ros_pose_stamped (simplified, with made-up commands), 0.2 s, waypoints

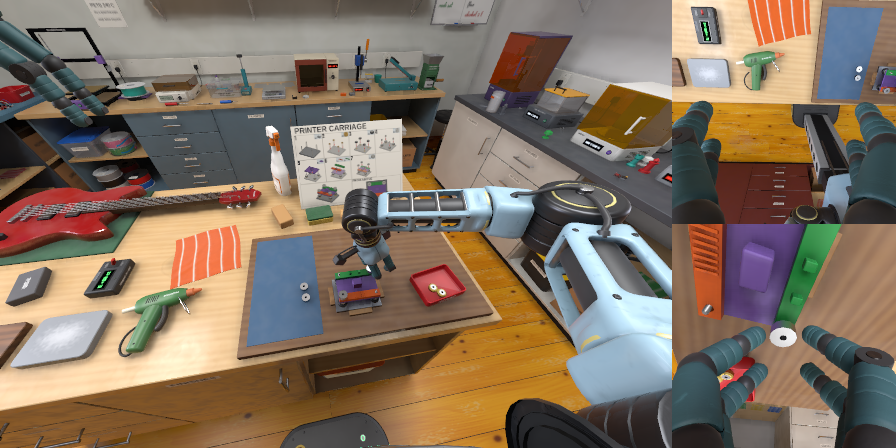R 452 -176 953, 8 -28 -96, 96 29 0, 29, tips 18 -22 131, 19 22 131, -19 22 131, -19 -23 131. L 476 303 1351, 0 0 -100, 0 -100 0, 112, tips 19 66 131, 19 -66 131, -19 -66 131, -19 66 131. Base. Head -10 45. Camera 134 -14 1448, 69 -12 -71, -17 -98 0
right_pose: {position: {x: 0.4523, y: -0.1762, z: 0.9533}, orientation: {x: 0.590, y: 0.794, z: -0.090, w: 0.120}}
right_gripper: {position: 0.0287}
right_thumb: {thumb_x: 0.0180, thumb_y: -0.0224, thumb_z: 0.1312}
right_index: {index_x: 0.0186, index_y: 0.0225, index_z: 0.1311}
right_middle: {middle_x: -0.0186, middle_y: 0.0224, middle_z: 0.1307}
right_ring: {ring_x: -0.0186, ring_y: -0.0228, ring_z: 0.1307}
left_pose: {position: {x: 0.4756, y: 0.3035, z: 1.3513}, orientation: {x: 1.000, y: 0.000, z: -0.001, w: 0.001}}
left_gripper: {position: 0.1117}
left_thumb: {thumb_x: 0.0186, thumb_y: 0.0661, thumb_z: 0.1310}
left_index: {index_x: 0.0186, index_y: -0.0661, index_z: 0.1310}
left_middle: {middle_x: -0.0186, middle_y: -0.0661, middle_z: 0.1310}
left_ring: {ring_x: -0.0186, ring_y: 0.0661, ring_z: 0.1310}
base: {forward: 0.0000, left: 0.0000, turn_left: 0.000}
head: {pan: -0.174, tilt: 0.787}

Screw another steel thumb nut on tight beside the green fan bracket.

right_pose: {position: {x: 0.4530, y: -0.1760, z: 0.9531}, orientation: {x: 0.578, y: 0.803, z: -0.087, w: 0.119}}
right_thumb: {thumb_x: 0.0180, thumb_y: -0.0223, thumb_z: 0.1312}
right_index: {index_x: 0.0186, index_y: 0.0231, index_z: 0.1311}
left_pose: {position: {x: 0.4760, y: 0.3037, z: 1.3511}, orientation: {x: 1.000, y: 0.000, z: -0.001, w: 0.001}}
